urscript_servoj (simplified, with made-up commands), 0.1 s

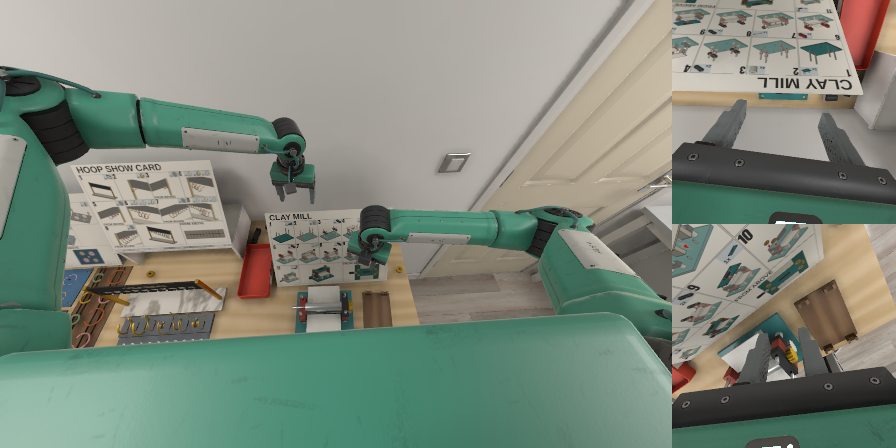R joints 58 37 -88 119 -121 87 108, 424 -114 203, 0 1 -100, -45 -89 0, 32. L joints 100 23 -116 96 -86 68 -118, 594 83 328, 4 3 -100, 14 99 4, 81. Torso joints 909. Base. Camera 130 -6 839, 58 -4 -82, -6 -100 0
right: servoj([1.0050, 0.6532, -1.5336, 2.0743, -2.1158, 1.5136, 1.8901])
right: rq_move(180)
left: servoj([1.7468, 0.4086, -2.0174, 1.6829, -1.4988, 1.1945, -2.0538])
left: rq_move(67)
set_torso([0.909])
set_base([0.000, 0.000, 0.0000])

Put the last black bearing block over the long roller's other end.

left: servoj([1.7667, 0.4651, -2.0545, 1.6816, -1.5299, 1.2016, -1.7796])
left: rq_move(63)
set_base([0.000, 0.000, -0.0001])
